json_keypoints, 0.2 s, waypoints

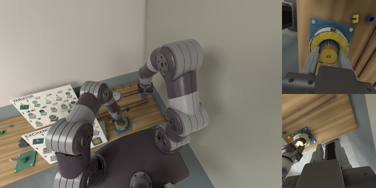R 365 -181 1164, 0 1 -100, -25 -97 -1, 31. L 338 37 936, 0 0 -100, 100 3 0, 48. Base. Camera 10 -25 1749, 54 -19 -82, -34 -94 0
{"right": {"points": [364.8, -182.3, 1284.1, 371.0, -156.6, 1164.3, 358.1, -206.3, 1163.9]}, "left": {"points": [338.6, 37.5, 1055.5, 371.8, 38.4, 935.4, 304.2, 36.3, 935.7]}, "base": [0.0, 0.0, 0.000]}

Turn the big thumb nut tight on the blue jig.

{"right": {"points": [364.9, -182.2, 1284.1, 371.2, -156.5, 1164.3, 358.3, -206.2, 1164.0]}, "left": {"points": [338.5, 36.3, 1055.5, 368.0, 52.8, 935.5, 308.1, 21.2, 935.5]}, "base": [0.0, 0.3, 0.000]}
